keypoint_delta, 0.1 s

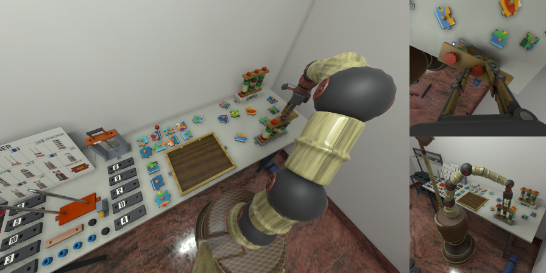R 478 606 556, 1 100 0, 54 0 84, 46. Base. Head -9 56. Camera 824, 0 83 56, 100 0 0

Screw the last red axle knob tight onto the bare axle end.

R495487500500501501501500501 B500500500
